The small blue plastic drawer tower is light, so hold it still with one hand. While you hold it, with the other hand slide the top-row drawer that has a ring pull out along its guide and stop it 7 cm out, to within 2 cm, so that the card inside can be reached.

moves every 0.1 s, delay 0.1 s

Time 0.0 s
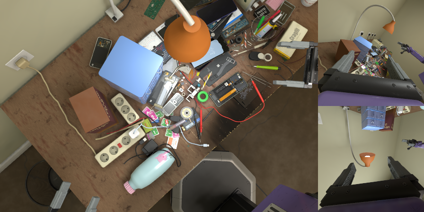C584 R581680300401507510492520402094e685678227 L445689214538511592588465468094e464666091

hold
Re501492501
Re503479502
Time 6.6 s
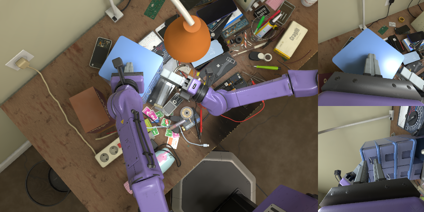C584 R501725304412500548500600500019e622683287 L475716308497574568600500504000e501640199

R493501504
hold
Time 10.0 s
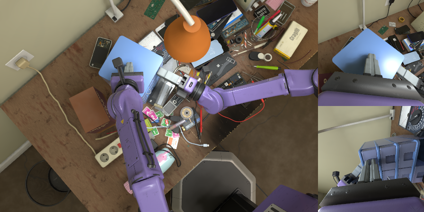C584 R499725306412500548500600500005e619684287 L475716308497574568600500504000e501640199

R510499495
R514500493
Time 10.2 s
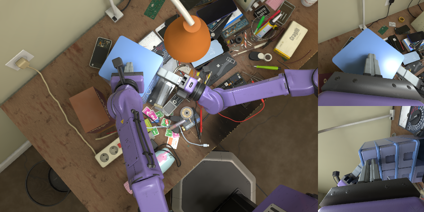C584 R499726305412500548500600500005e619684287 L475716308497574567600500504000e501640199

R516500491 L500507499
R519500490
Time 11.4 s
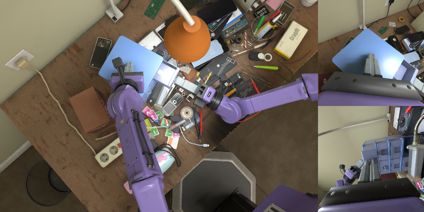C584 R514726297412500548500600500005e632682285 L475716308497574568600500503000e501640199

hold
R500499501500500500521
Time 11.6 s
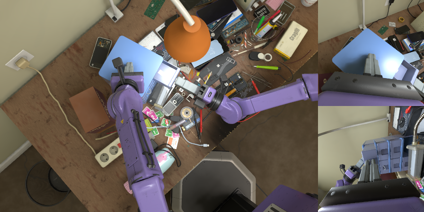C584 R514726297412500548500600500005e632682285 L475716308497574568600500503000e501640199

hold
R500501500
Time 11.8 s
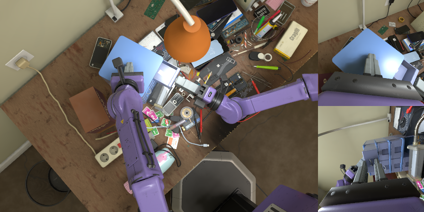C584 R514725297412500548500600500026e632682285 L475716308497574568600500503000e501640199

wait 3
R501501499 L500504499
R505501497 L500499499
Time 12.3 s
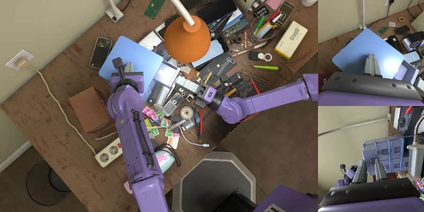C584 R514725297412500548500600500026e633682285 L475716308497574568600500503000e501640199

R513501493 L500489496
R522500488 L500476490
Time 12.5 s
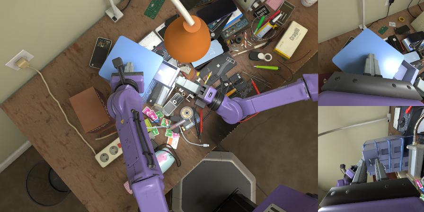C584 R514725297412500548500600500026e633682285 L475716308498574567600500503000e501640199

R531500483 L500463482
R536499479 L501457473
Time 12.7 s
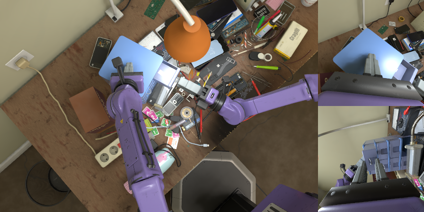C584 R517726296412500548500600500026e635681285 L475714307498574567600500503000e501638198

R536499479 L502459469
R532500482 L501465470
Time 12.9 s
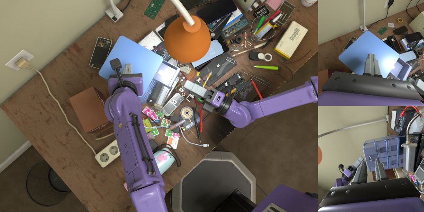C584 R522725293412500548500600500026e640680283 L475708304497574567600500504000e502631195

R523500487 L501475476
R514500492 L500485485
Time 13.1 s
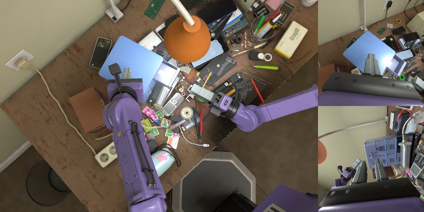C584 R528725290412500548500600500026e644679282 L475702299497574567600500504000e502624191

hold
hold
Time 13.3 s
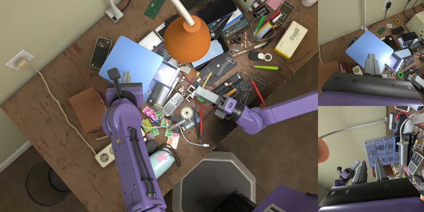C584 R531725288412500548500600500026e647679281 L475698295497574567600500503000e502620188

hold
hold
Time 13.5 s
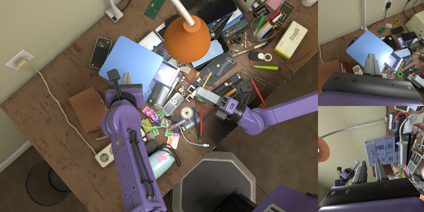C584 R531725288412500548500600500026e647679280 L475698295498574567600500503000e502620188

hold
hold
R500500499
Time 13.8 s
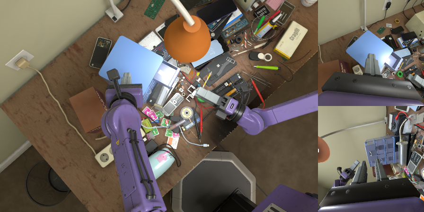C584 R531725288412500548500600500026e647679280 L475698295498574567600500503000e502620188

hold
R501500499
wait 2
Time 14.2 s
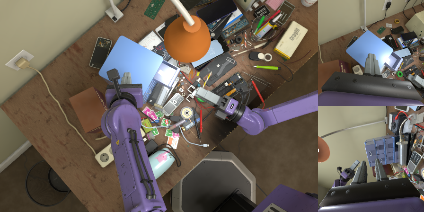C584 R532725288412500548500600500026e647679280 L475698295498575567600500503000e502620188

hold
hold
L500500500500500500540
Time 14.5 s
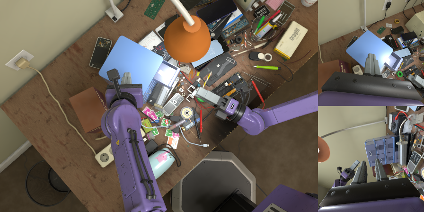C584 R532725288412500548500600500026e647679280 L475698295498575567600500503000e502620188

L500500500500500500540
L500500500500500500540
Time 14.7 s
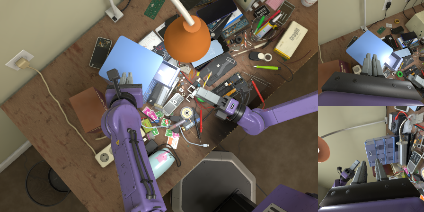C584 R532725288412500548500600500026e647679280 L475698295498575567600500503022e502620188

L500500500500500500540
L500500500500500500534
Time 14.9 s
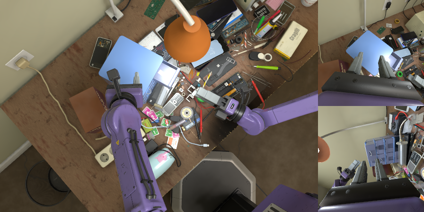C584 R532725288412500548500600500026e647679280 L475698295498575567600500503061e502620188

hold
hold
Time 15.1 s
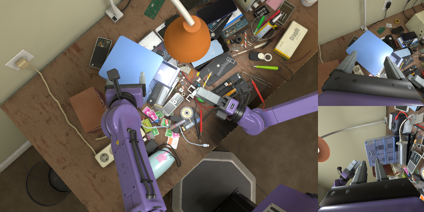C584 R532725288412500548500600500026e647679280 L475698295498575567600500503080e502620188

hold
hold
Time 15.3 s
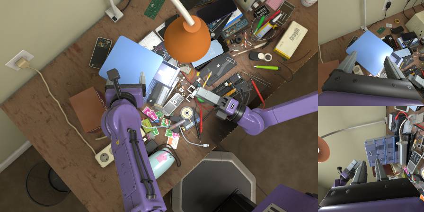C584 R532725288412500548500600500026e647679280 L475698295498575567600500503080e502620188

hold
hold
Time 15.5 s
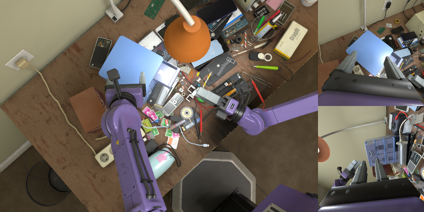C584 R532725288412500548500600500026e647679280 L475698295498575567600500503080e502620188

hold
hold
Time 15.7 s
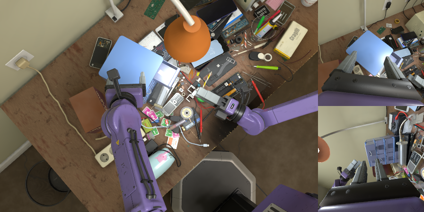C584 R532725288412500548500600500026e647679280 L475698295498575567600500503080e502620188

done
